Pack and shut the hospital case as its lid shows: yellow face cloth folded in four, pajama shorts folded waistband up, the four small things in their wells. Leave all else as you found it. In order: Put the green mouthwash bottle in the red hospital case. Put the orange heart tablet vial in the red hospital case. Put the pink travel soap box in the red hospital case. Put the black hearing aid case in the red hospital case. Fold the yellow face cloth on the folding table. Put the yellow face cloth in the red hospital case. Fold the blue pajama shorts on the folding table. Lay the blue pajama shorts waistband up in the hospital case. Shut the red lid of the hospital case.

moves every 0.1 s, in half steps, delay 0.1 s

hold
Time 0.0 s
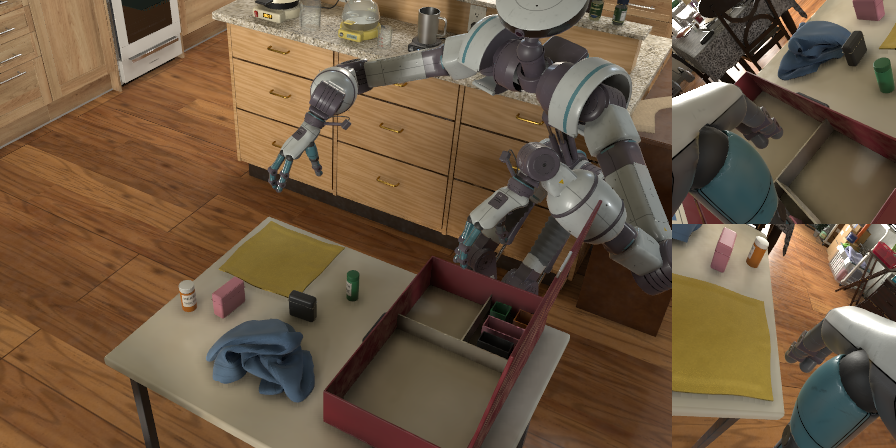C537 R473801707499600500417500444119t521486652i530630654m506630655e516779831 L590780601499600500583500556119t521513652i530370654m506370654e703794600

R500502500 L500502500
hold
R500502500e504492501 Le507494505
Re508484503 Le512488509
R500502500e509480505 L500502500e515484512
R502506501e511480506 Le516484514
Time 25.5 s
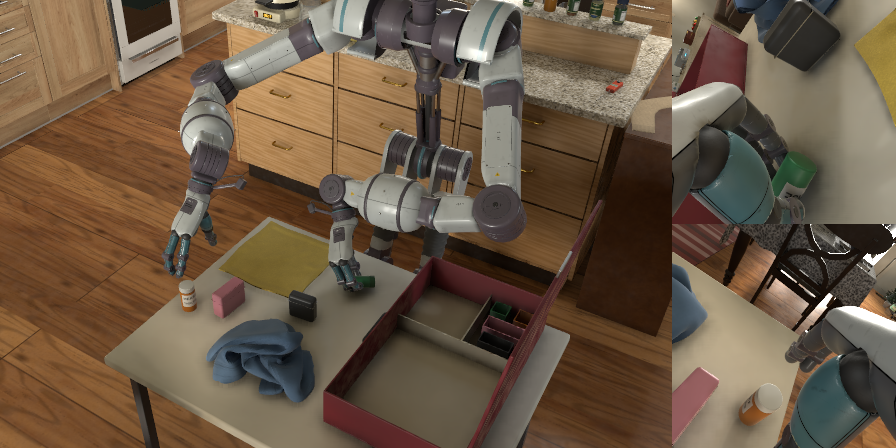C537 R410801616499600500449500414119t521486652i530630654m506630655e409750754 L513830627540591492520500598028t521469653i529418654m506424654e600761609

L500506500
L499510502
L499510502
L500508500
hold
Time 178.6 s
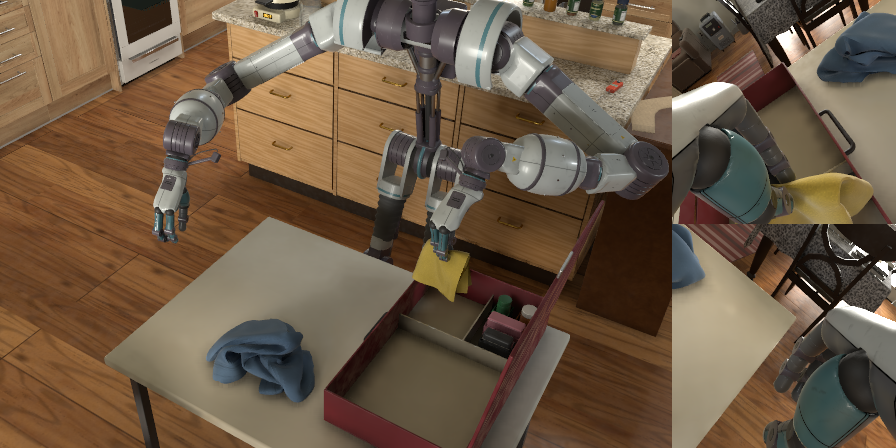C537 R393801641500600500464500407032t522532654i530584654m506585654e415761779 L568780597499600500554500584003t514458653i526436654m505434656e694748645

L540546519
L528552529498498499500
L522556533
L521556535
L523554538
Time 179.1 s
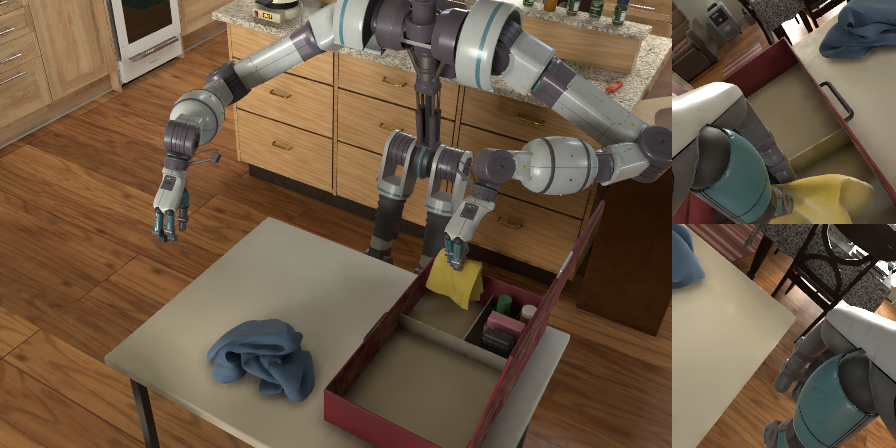C537 R393801641500600500464500407032t522532654i530584654m506585654e415761779 L576794604500600500552500586003t514458653i526436654m505433656e703745655

L524552540
L520542533
L515530524
L509516512
hold
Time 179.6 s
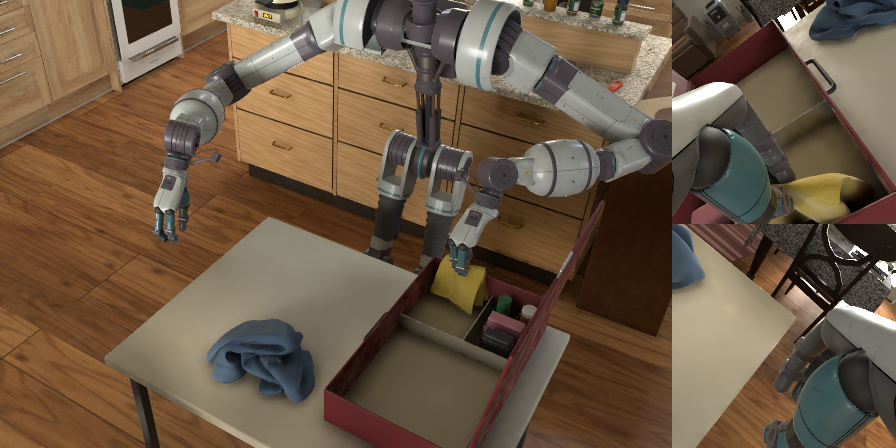C537 R393801641500600500464500407032t522532654i530584654m506585654e415761779 L581803611500600500552500586003t514458653i526436654m505433656e707745663

L500500500
hold
hold
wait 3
L498500499
L496502494
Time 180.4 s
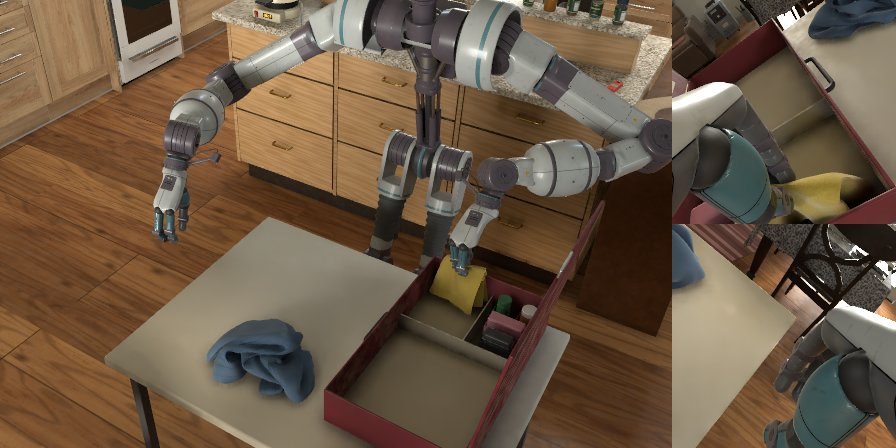C537 R393801641500600500464500407032t522532654i530584654m506585654e415761779 L581803611500600500552500586003t514458653i526436654m505433656e707745663

L493502489
L492502482
L487504478
L485508476
L485508476
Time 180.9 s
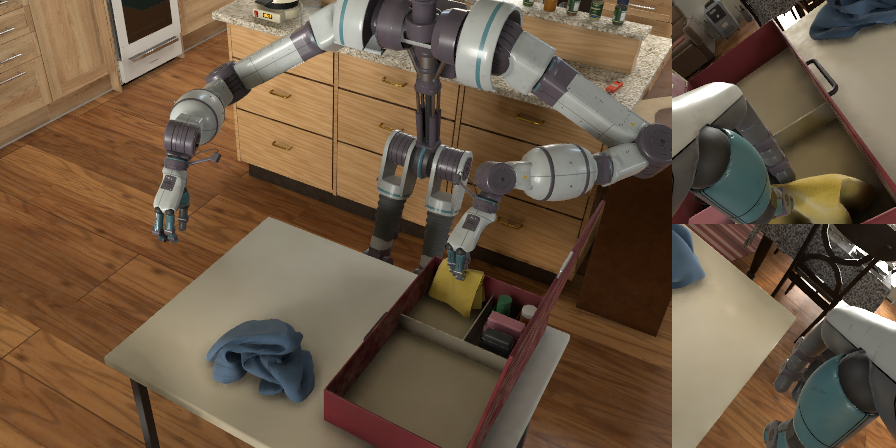C537 R393801641500600500464500407032t522532654i530584654m506585654e415761779 L578804606500600500552500586003t514458653i526436654m505433656e704749661

L487510478
L488514481
L488518481
L488518481
L490520481
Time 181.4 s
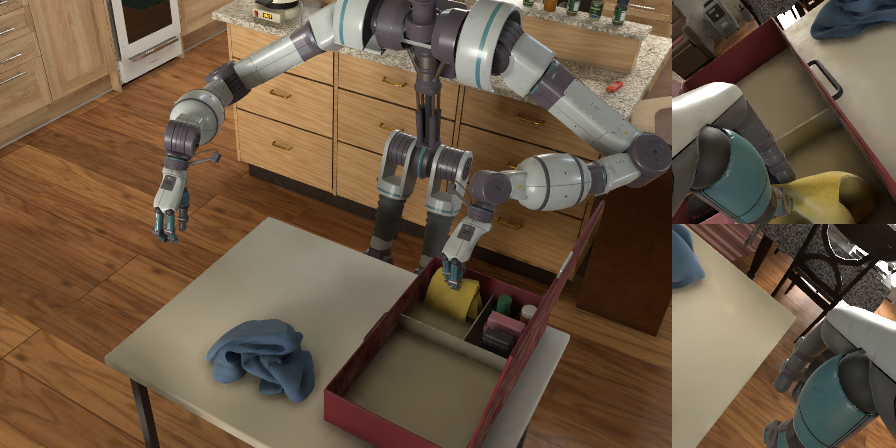C537 R393801641500600500464500407032t522532654i530584654m506585654e415761779 L575808601500600500552500586003t514458653i526436654m505433656e699755659

L490520481
L490520481
L490520481
L491522484
L491522484
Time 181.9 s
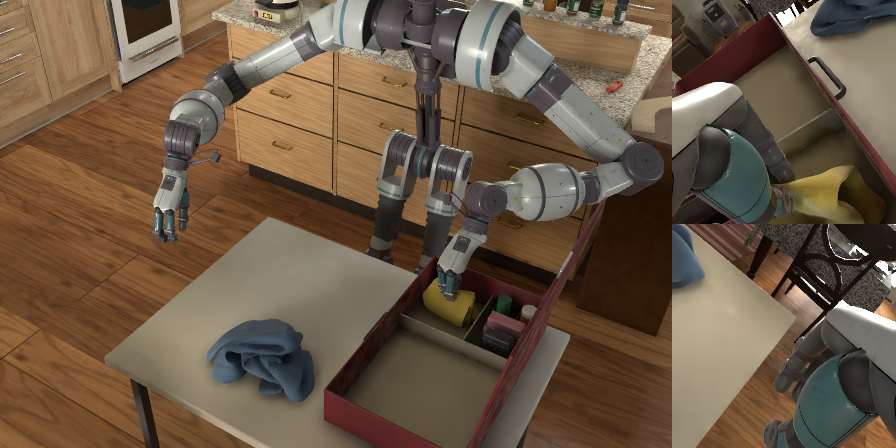C537 R393801641500600500464500407032t522532654i530584654m506585654e415761779 L572813596500600500552500586003t514458653i526436654m505433656e695760658

L490522486
L490524486
L490524486
L493524485
L494524487
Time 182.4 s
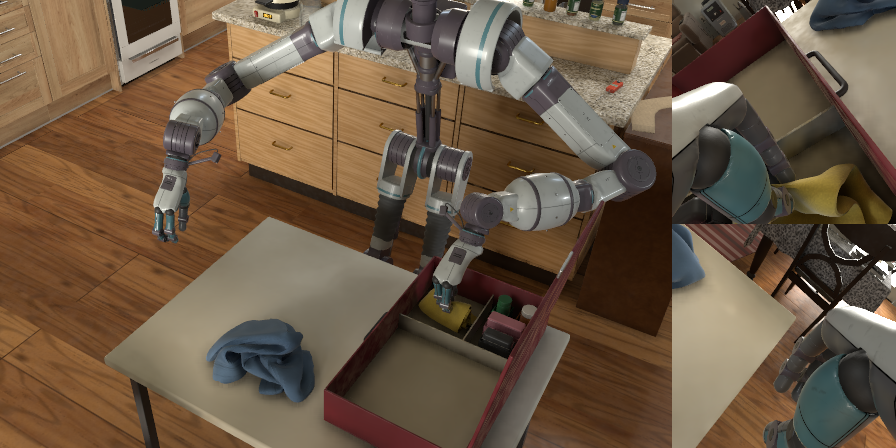C537 R393801641500600500464500407032t522532654i530584654m506585654e415761779 L570819593500600500552500586003t514458653i526436654m505433656e691765658

L493524489
L493526489
L495526492
L496522492
L498516495
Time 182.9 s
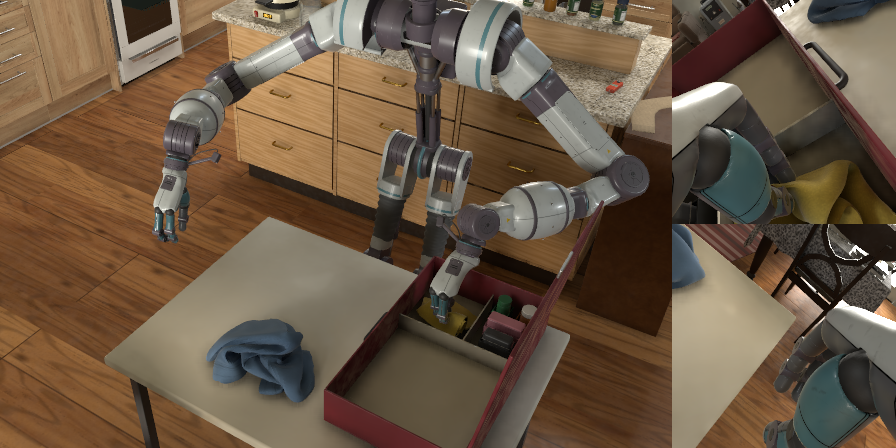C537 R393801641500600500464500407032t522532654i530584654m506585654e415761779 L568826590500600500552500586003t514458653i526436654m505433656e689769659

L499508497
L500504500
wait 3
L501502503t510471489i503516493m501510494
L503500503t509486495i503503497m501499497
L503500503t508504499i503485501m500487499
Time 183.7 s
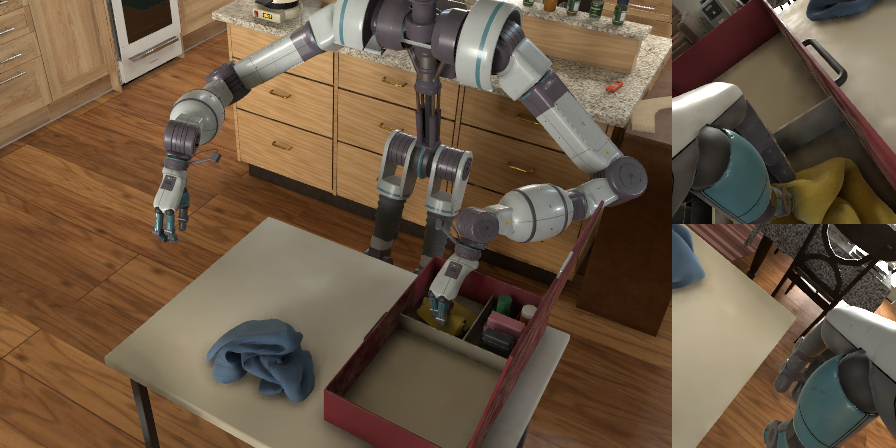C537 R393801641500600500464500407032t522532654i530584654m506585654e415761779 L568827590500600500552500586003t514458653i527436654m505433655e688770659

Lt507510500i502481500m500485499
Lt506513501i502482501m500486500
Lt503511501i501491500m500493500
Lt502507501i500498500m500498500
Lt501505501
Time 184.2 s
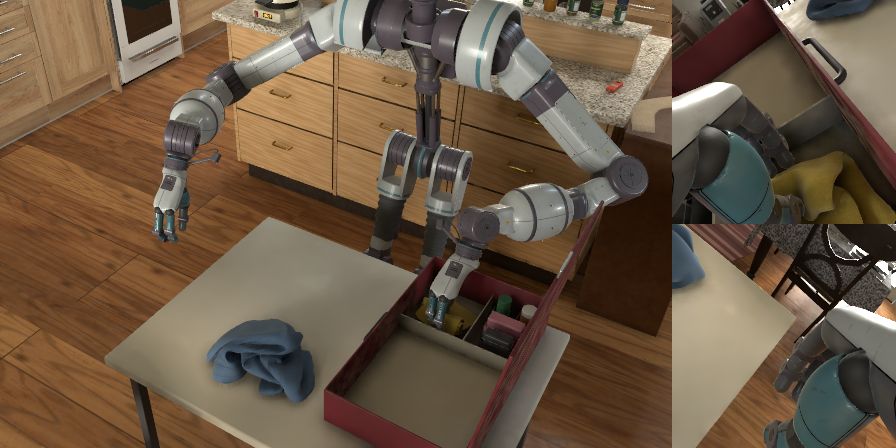C537 R393801641500600500464500407032t522532654i530584654m506585654e415761779 L568827590500600500552500586034t523470653i530414654m506415654e689770659

Li500501500
Lt499496500
Lt499489498i500503499m500502499
Lt500484497i500506499m500504499
Lt500487497i500506499
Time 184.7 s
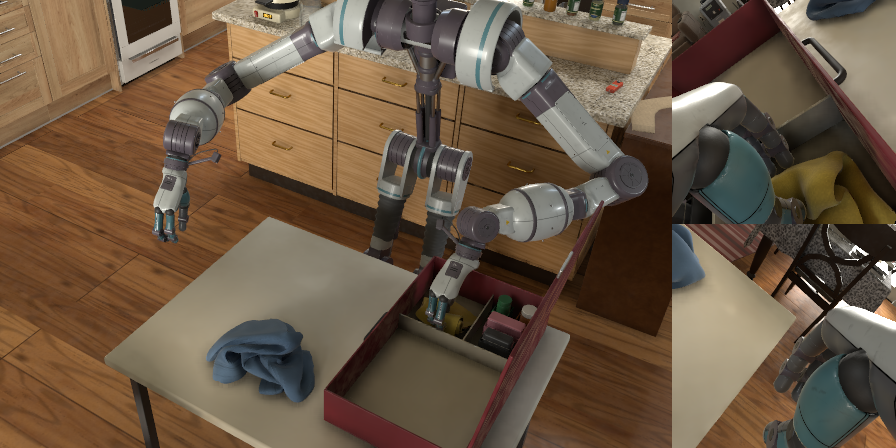C537 R393801641500600500464500407032t522532654i530584654m506585654e415761779 L568827590500600500552500586028t522465653i530417654m506416654e689770659

Lt500494499
Lt500500501i500501500
Lt500503501i500499500
Lt500503501i500499501m500501501
L500498500t499504501i500498501
L500490500m500500501
L498478499e505486487
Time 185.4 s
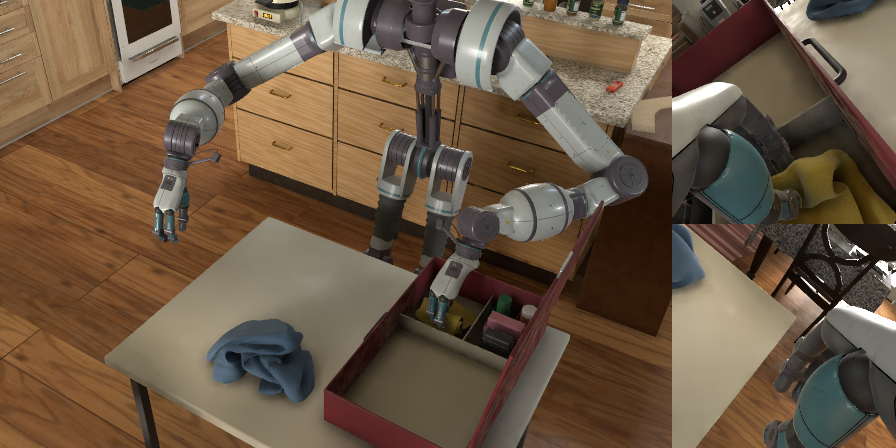C537 R393801641500600500464500407032t522532654i530584654m506585654e415761779 L568826590500600500552500586021t522462652i530419654m506420654e689769659

L499466497e504482482
L497460497m500501500
L497458497t500501500
L497460497t500505501i500497501m500497500
L498460495t500506500i500497500m500496500
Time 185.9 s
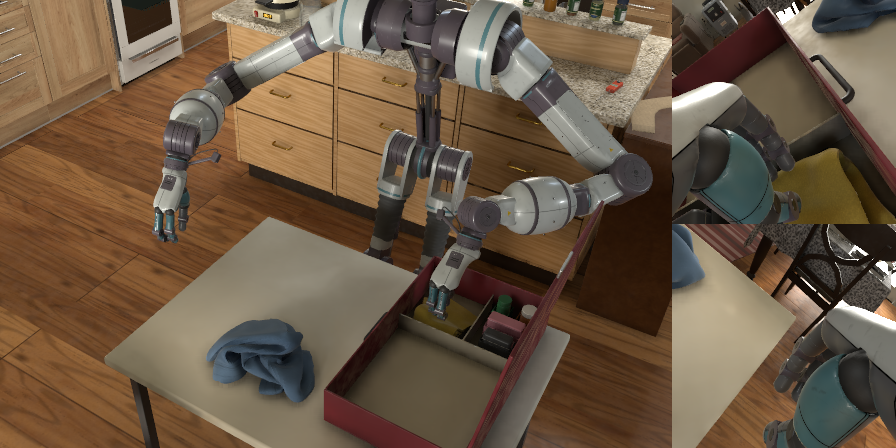C537 R393801641500600500464500407032t522532654i530584654m506585654e415761779 L568816590500600500552500586024t521464653i530418655m506419654e690765655

L497474497t500505500
L499488497i500499500
hold
L500500500
R500500500 L500500500
L503496503
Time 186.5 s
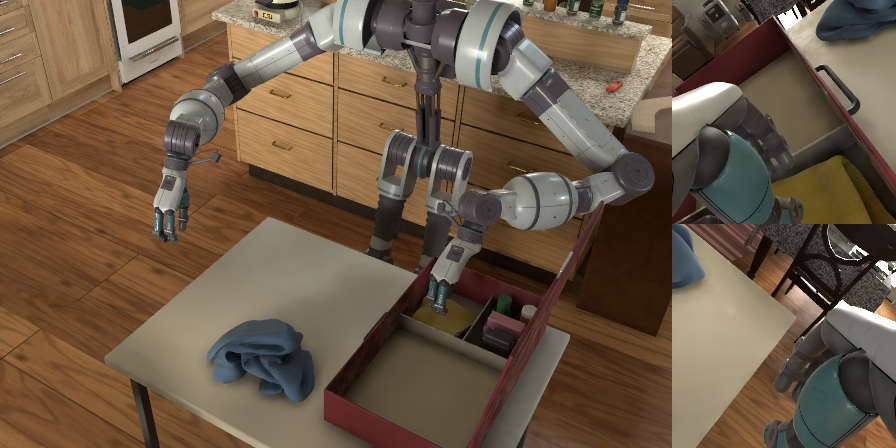C537 R393801641500600500464500407032t522532654i530584654m506585654e415761779 L568813589500600500552500586032t521468653i530416655m506416655e689764654

L505488508
L510478519
L516468527
L523466532
L525466532
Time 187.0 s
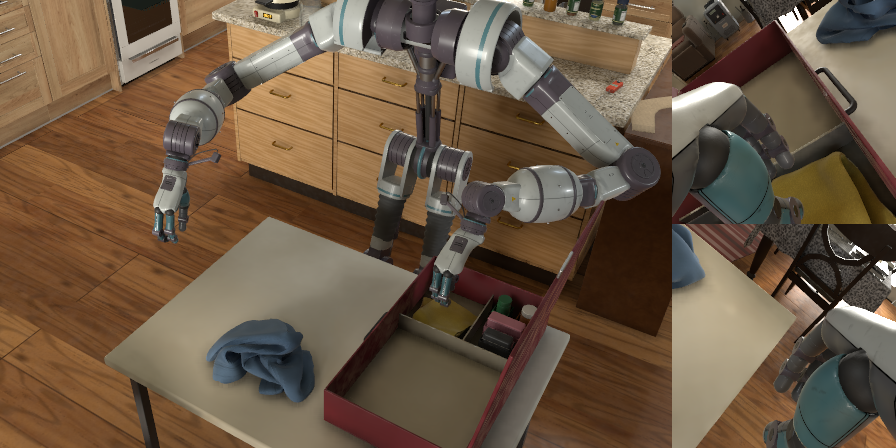C537 R393801641500600500464500407032t522532654i530584654m506585654e415761779 L571807594500600499552501586032t521468653i530416655m506416655e694759655

L528474534505500498500
L528478534511500493500
L530484534513500492500
L530488534513500492500
L529492532513500492500
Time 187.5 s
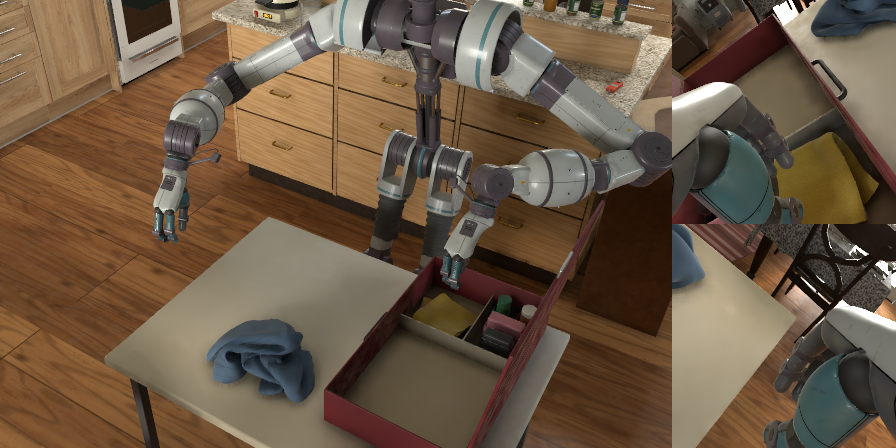C537 R393801641500600500464500407032t522532654i530584654m506585654e415761779 L579802603504600507551492585032t521468653i530416655m506416655e701747655

L523492525511500493500
L514496516
hold
L502500501
hold
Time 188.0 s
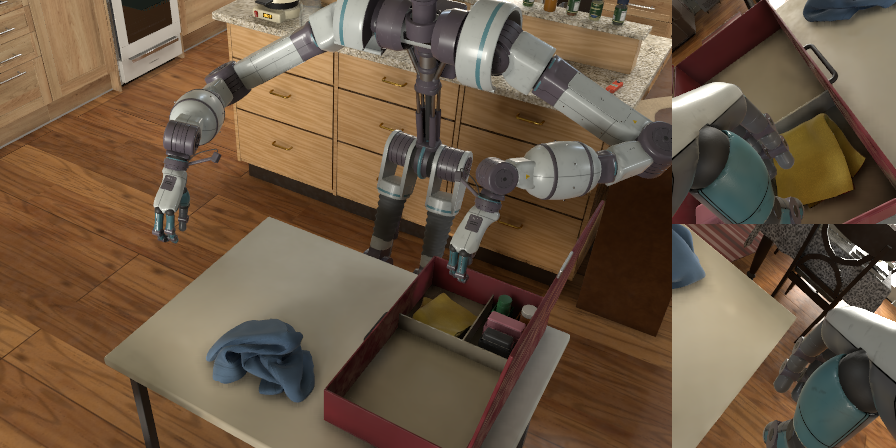C537 R393801641500600500464500407032t522532654i530584654m506585654e415761779 L582801607507599512551486585032t521468653i530416655m506416655e704742655

Li500501500
L500502500500496500500t500498500i500502500m500501500
L497504501498490499500t501495499i500504499m500502499
L495508502496482501500t500499500i500501500m500501500
L493512502494476500500i500499500
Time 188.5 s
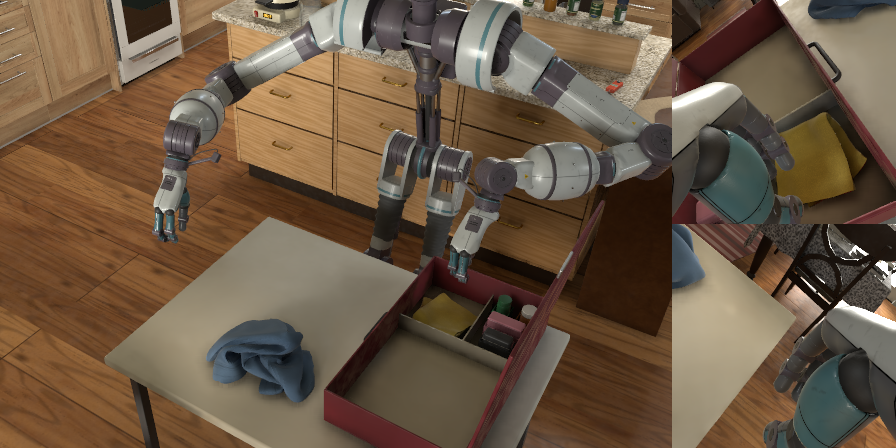C537 R393801641500600500464500407032t522532654i530584654m506585654e415761779 L581802607506599511545487588027t522465652i530419654m506417654e702746656

L495514502494472500500
L494514504494470500500
L492514504494468500500
L492514504494468500500
L493514502494470500500
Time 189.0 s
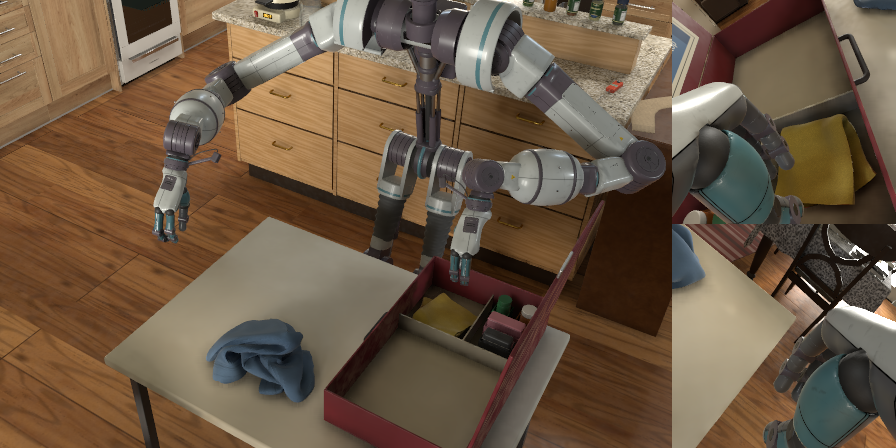C537 R393801641500600500464500407032t522532654i530584654m506585654e415761779 L580805608503600507520492598029t521467653i530417654m506417654e695762660

L493514502492470499500
L492516504492470499500
L494516504494470500500e460552511
L495514502494470500500e458548510
L495514502494468498500e456550510
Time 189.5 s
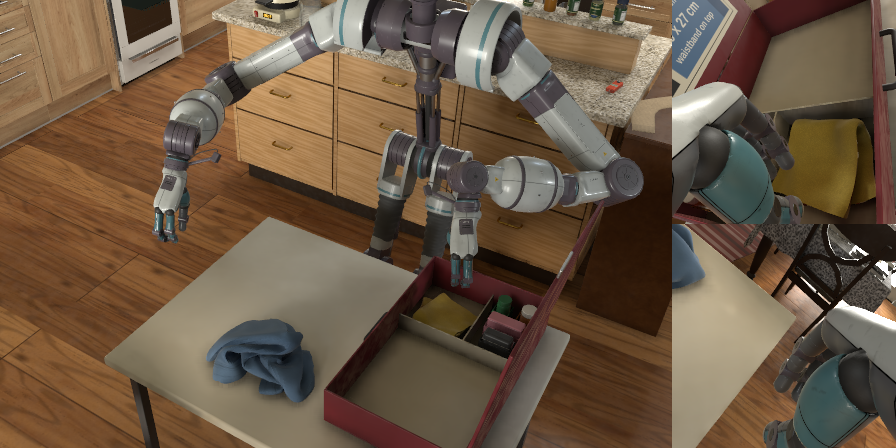C537 R393801641500600500464500407032t522532654i530584654m506585654e415761779 L578809608501600502493498600029t521467653i530417654m506417654e686776664

L493514502494468498500
L492516504494470500500
L495516502492470499500
L497516503492470499500
L495526502492476497500
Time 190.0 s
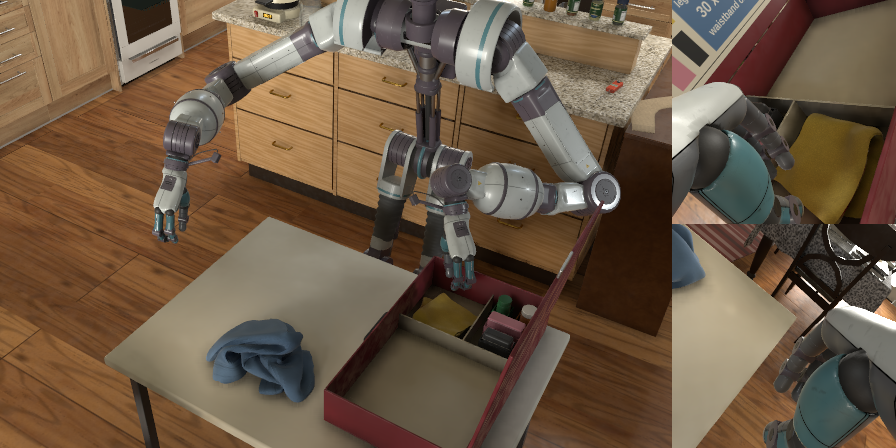C537 R393801641500600500464500407032t522532654i530584654m506585654e415761779 L577813609501600497466504594029t521467653i530417654m506417654e675788668

L492544504492486497500
L494560504492494497500e496512518
L498568506492498497500e504506518
L499560504492500497500e505504517
L499546504
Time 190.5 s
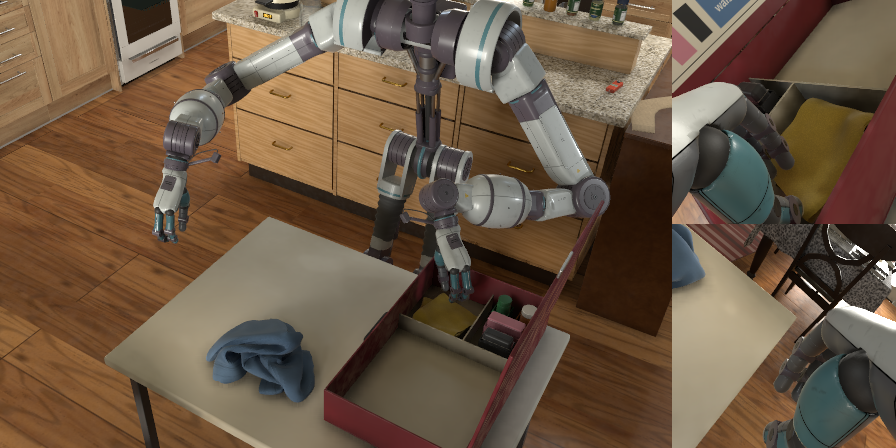C537 R393801641500600500464500407032t522532654i530584654m506585654e415761779 L576826609504599490460511591029t521467653i530417654m506417654e672792672

L501528503498502499500
hold
hold
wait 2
L500502500
L500504500i500499500
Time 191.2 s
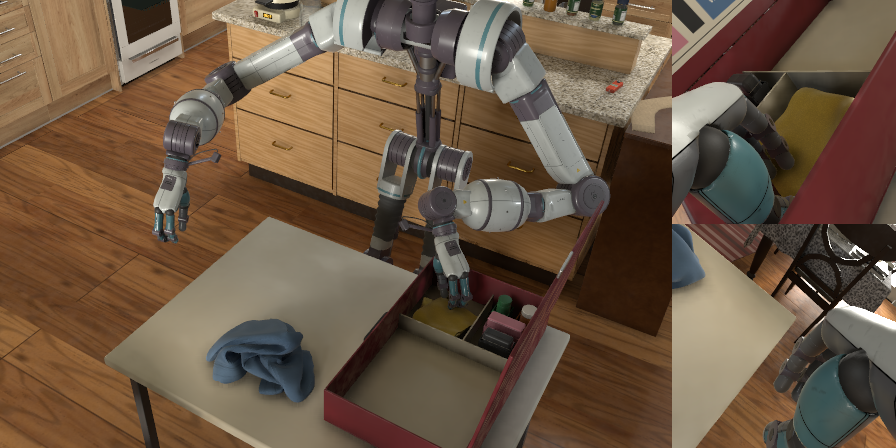C537 R393801641500600500464500407032t522532654i530584654m506585654e415761779 L576830609504599489461512591029t521467653i530417654m506417654e673791674

hold
L501504498
L501504498
L500504500
Li499499501m500499500
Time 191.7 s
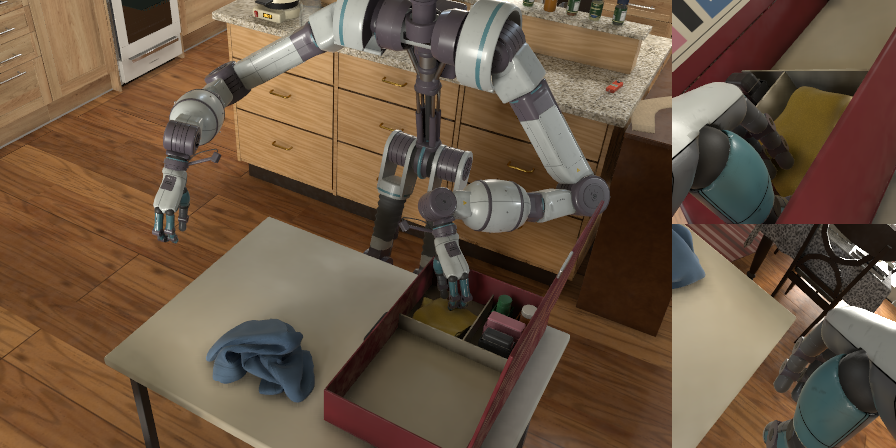C537 R393801641500600500464500407032t522532654i530584654m506585654e415761779 L576831609504599489461512591029t521467653i530417654m506417654e673792674

L500504500
Lt501501501
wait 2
Lm501499500
Lt501500500i501502499
L501502498t500496500i501506500m500503501
L501502496t500494500m500504501
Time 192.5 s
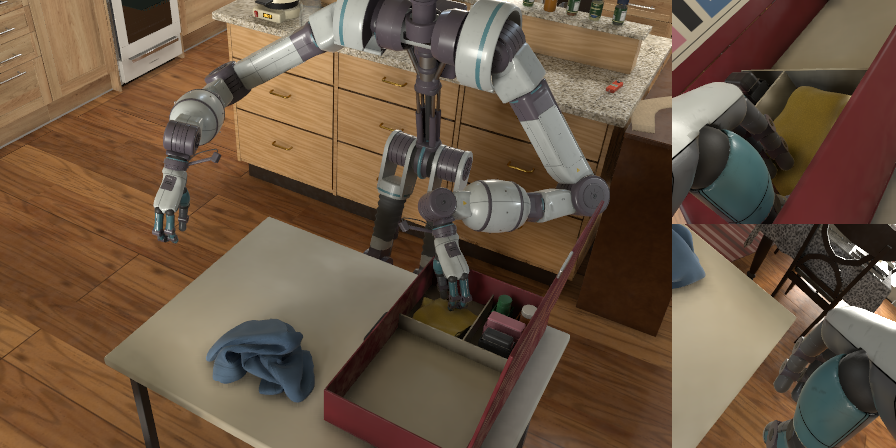C537 R393801641500600500464500407032t522532654i530584654m506585654e415761779 L576831609504599489461512591028t521466654i530419655m506417654e673792674

L502504494i500506500m500505500
L502504494t500494499i500507499m500506499
L502502494t500494499i500508499m500506499
L501502496m500505500
L501504496t500496500i500506500m500505500
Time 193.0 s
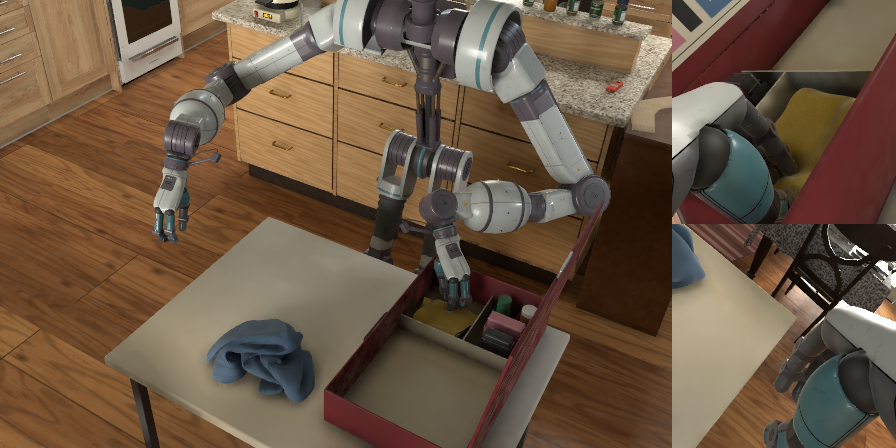C537 R393801641500600500464500407032t522532654i530584654m506585654e415761779 L576831608504599489461512591012t521459653i530427655m506425654e673791674

L501504496t500496500i500506500m500505500
L501502496t500496500i500507499m500505500
L501502496t501494500i500508499m500505500
L502504494t501494500i500503499m500506500
L502504494t501493499m500506499
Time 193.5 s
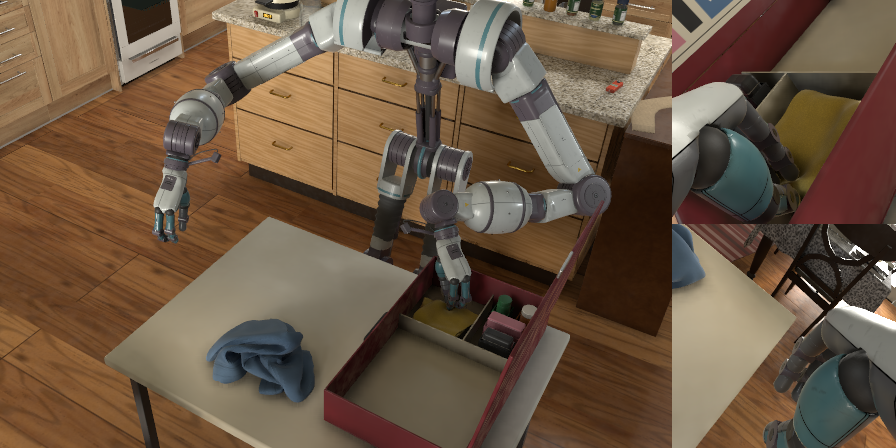C537 R393801641500600500464500407032t522532654i530584654m506585654e415761779 L577831607504599489461512591003t521456654i530433655m506432655e674791673

Lt501497499m500506499
Lt501495498i500502499m500501499
L499502497t502484495i499509497m500504498
Lt503473491i499516494m500507496
L501504498t504467487i499520492m501510495
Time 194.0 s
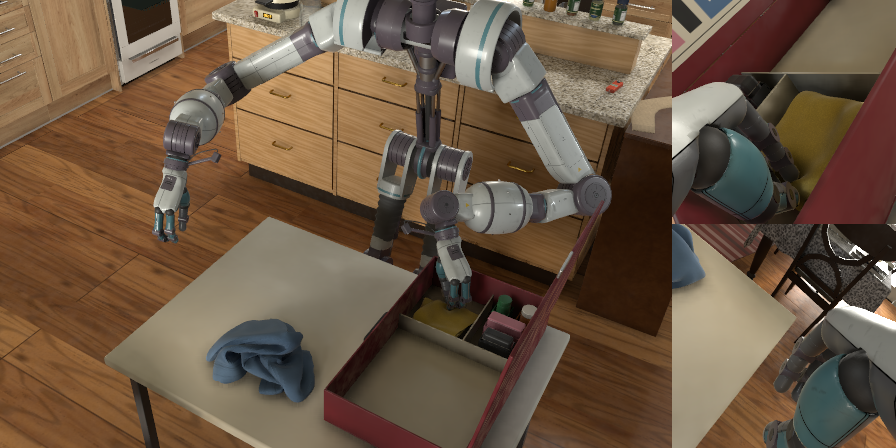C537 R393801641500600500464500407032t522532654i530584654m506585654e415761779 L577831606504599489461511591000t521454654i530434655m506435655e674791673

hold
hold
hold
hold
L498496499502500501500
L495490496
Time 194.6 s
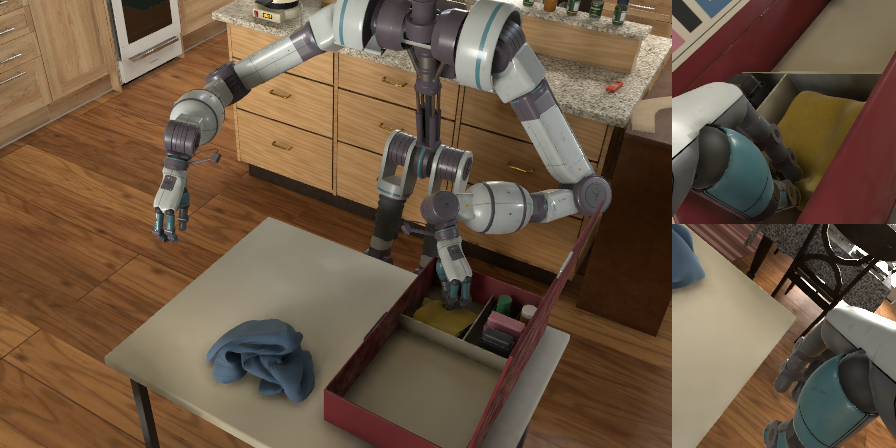C537 R393801641500600500464500407032t522532654i530584654m506585654e415761779 L577831606504599490460511591000t522454654i533435655m507435655e674791673

L493484495506498502500
L492478493508498503500
L492474493509500503500
L491476490511502504500
L491478490511502504500
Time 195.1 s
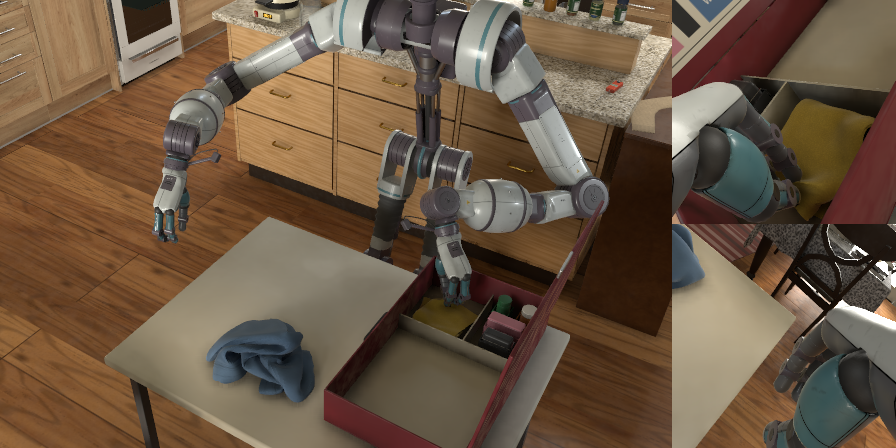C537 R393801641500600500464500407032t522532654i530584654m506585654e415761779 L575826605502600497460504592000t522454654i533436654m507435654e671792671

L490476488511502504500
L488478487511504504500
L488478487511504504500m500510495
L489482490509502503500e490498481
L492488493508502503500e495496485
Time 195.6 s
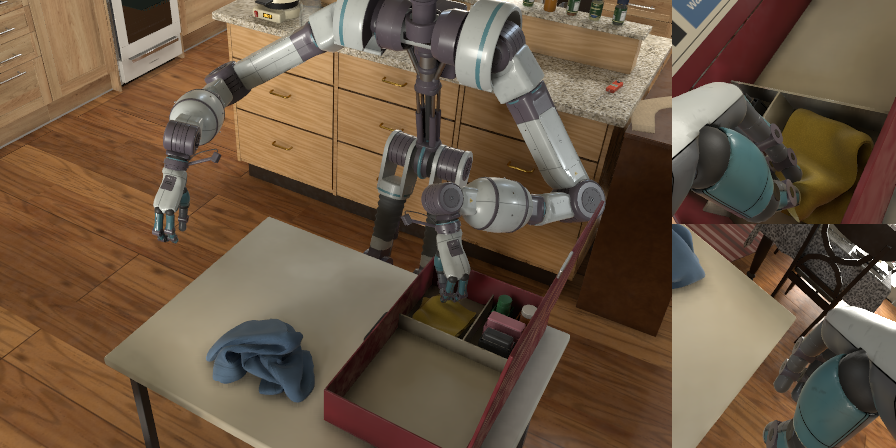C537 R393801641500600500464500407032t522532654i530584654m506585654e415761779 L572820603498600506462494592000t522454654i533436654m506436654e667792666

L497494497e498498493
Lt503467486e501500498
hold
hold
hold
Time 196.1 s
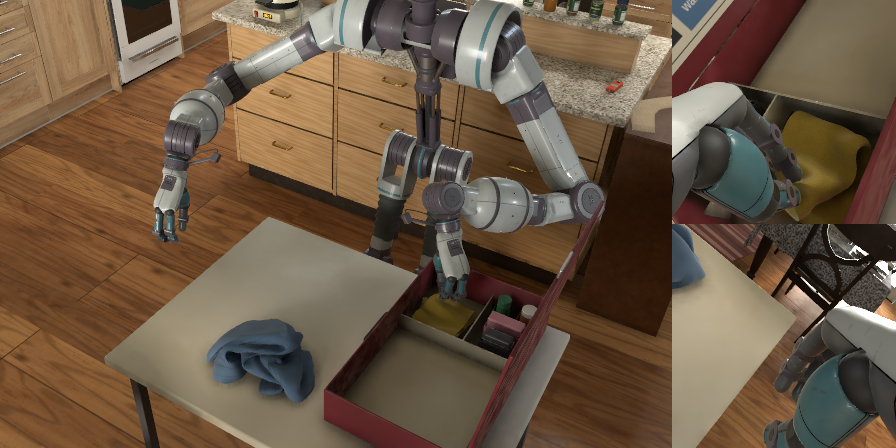C537 R393801641500600500464500407032t522532654i530584654m506585654e415761779 L572819602498600508463492593000t522454654i533436654m506436654e667792665

hold
L497502501503498503500
L495502502505494504500
L494504504509490505500
L492504505511488506500
L491504507512486507500
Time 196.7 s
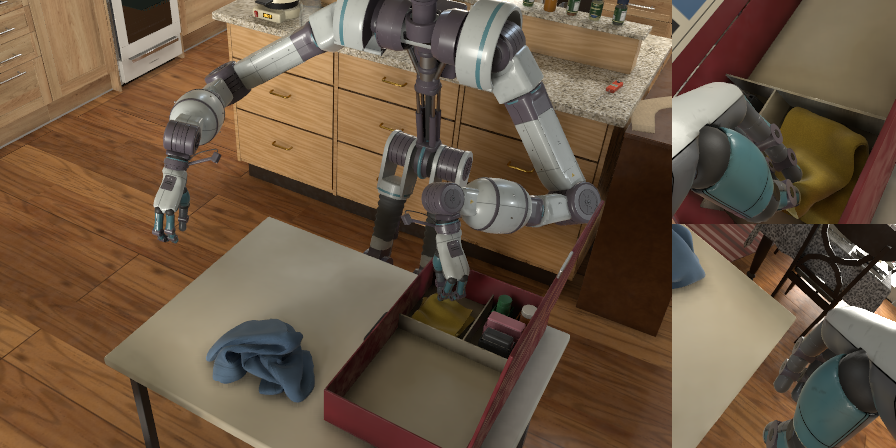C537 R393801641500600500464500407032t522532654i530584654m506585654e415761779 L570820603493599513458486589000t522455654i533436654m506436654e664794666

L491504507513486505500
L492506505511486504500
L494508506511486506500
L495510509511486506500e487510506
L497514509511488506500e496502501
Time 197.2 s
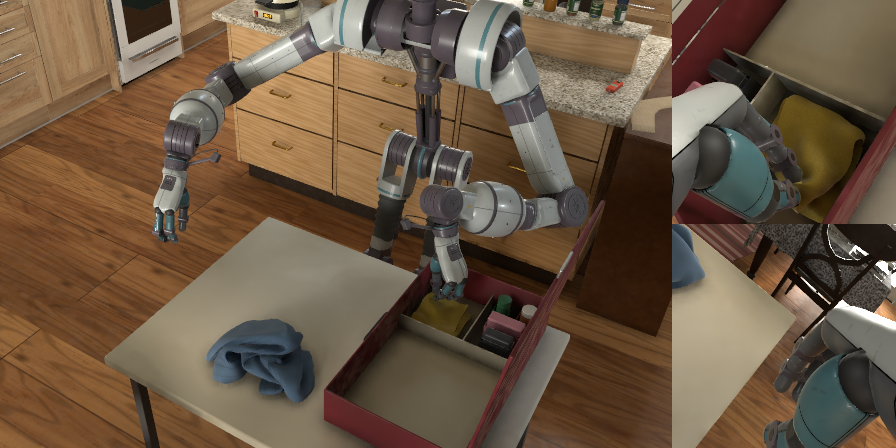C537 R393801641500600500464500407032t522532654i530584654m506585654e415761779 L568821606486597522448474581000t522455654i533436654m506436654e658799669

L499518508509490505500e499502504
L501522509507490505500e499508515
L501524509505490504500
L501522509505492504500
L502518507503494503500
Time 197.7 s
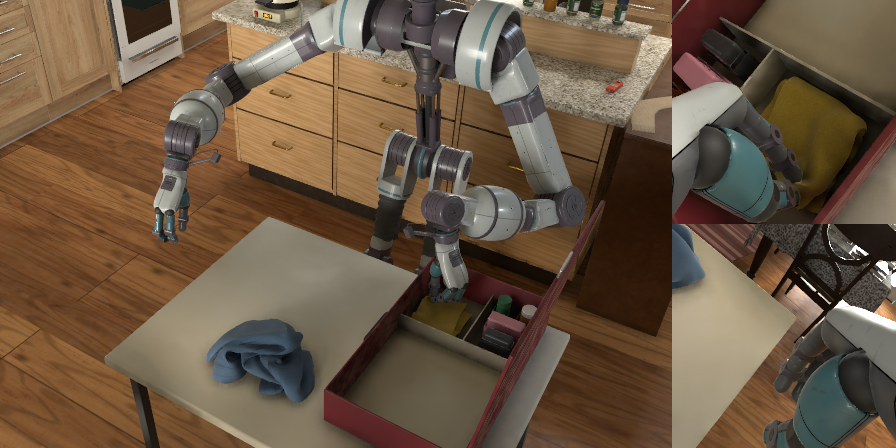C537 R393801641500600500464500407032t522532654i530584654m506585654e415761779 L568827608480594526442467575000t521455654i533437654m506436654e657800672

L503514503504496501500
L502508501502498501500
hold
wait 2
Lt503470488i496514493m500507496
Lt502485494i497503497m500497499
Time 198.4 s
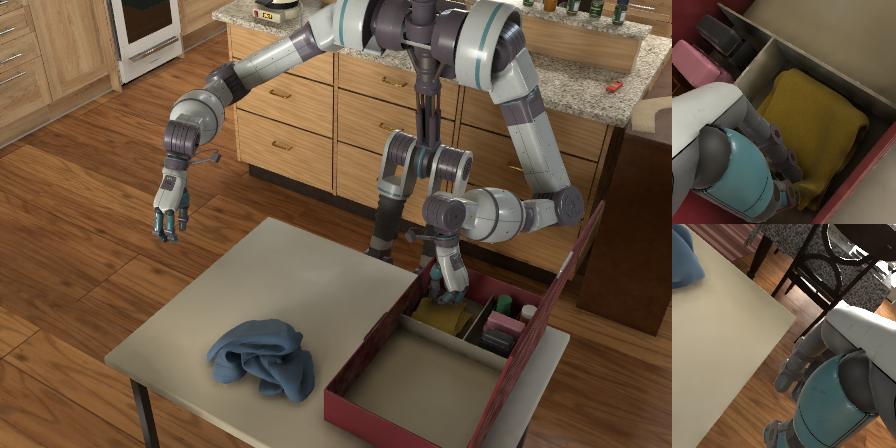C537 R393801641500600500464500407032t522532654i530584654m506585654e415761779 L568828608478594527441465573000t521455654i533437654m506436654e657801674

Lt501503498i498489500m500487500
Lt501510499i498485500m500484501
Lt501513501i499485501m500486501
Lt500509501i499488501m500494501
Lt500503501i499491501
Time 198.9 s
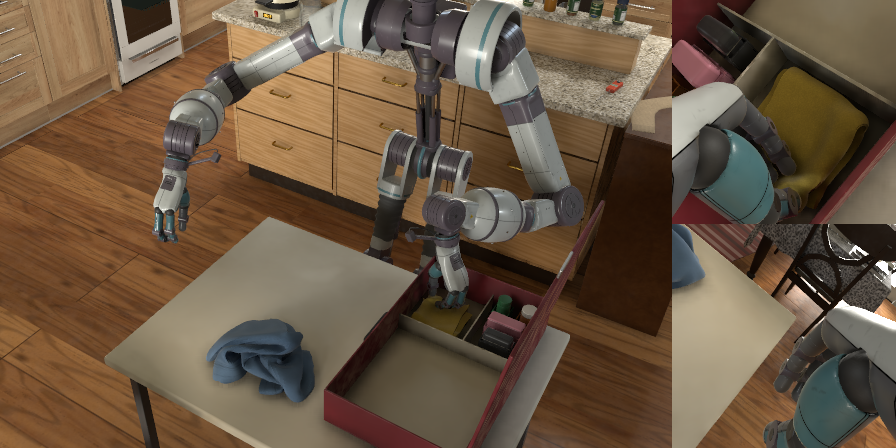C537 R393801641500600500464500407032t522532654i530584654m506585654e415761779 L568828608478594527441465573023t521464653i530422654m506420654e657801674

hold
Lt500499500
L502502501
Li501497501
Li501498501
hold
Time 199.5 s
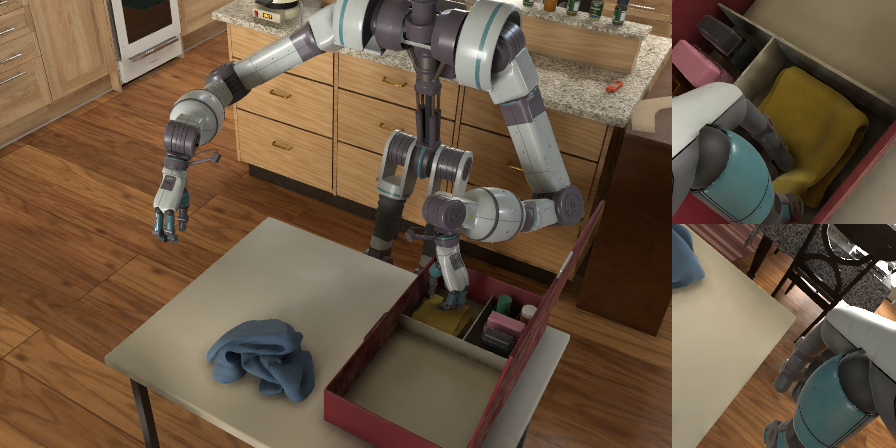C537 R393801641500600500464500407032t522532654i530584654m506585654e415761779 L568828609478594527441466573025t521465653i530418655m506419654e657801674

Li500499501
hold
L501494498i500499501
L501482496497502497500
L501466492495504496500i501499500e524468451
L502450490493504495500i501500500e552428404
L503442486492508493500i500502499e563404384
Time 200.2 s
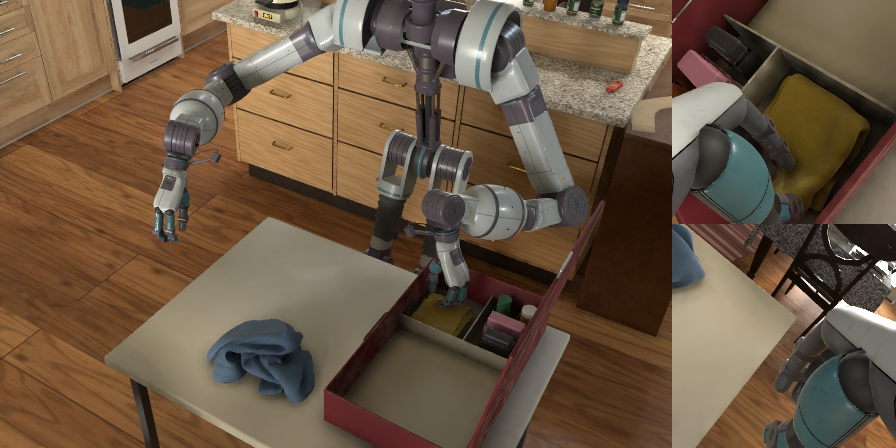C537 R393801641500600500464500407032t522532654i530584654m506585654e415761779 L568822607481595524442470576026t521465653i530417655m506419655e662794664

L503448491492516493500e550412408
L498452493492526497500e532438441
L495454496494530498500i500501500e522458461
L493450495494530498500
L492446493492530497500
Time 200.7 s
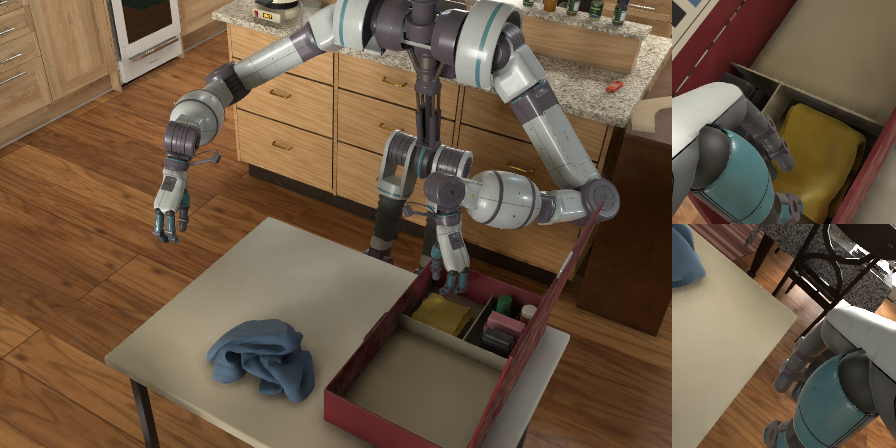C537 R393801641500600500464500407032t522532654i530584654m506585654e415761779 L568809605490598520458478588025t521465653i530420655m506419655e670779648

L492452493492532497500
L489456494492532497500
L486454493492530497500
L481456495492530499500
L475460498492530499500
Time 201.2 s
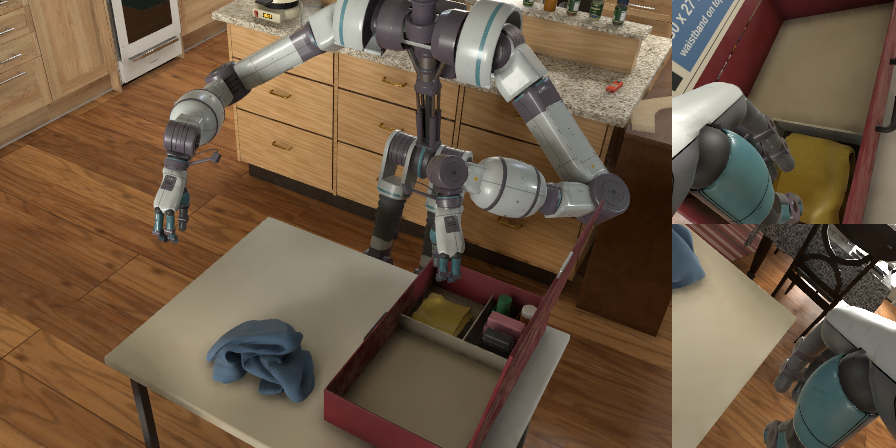C537 R393801641500600500464500407032t522532654i530584654m506585654e415761779 L565797603498599514483486598024t521465653i530420655m506419655e672771641

L468464499491530501500
L462466499491530501500
L458468500491530501500
L456470499491530501500
L456470499490530503500e487486478
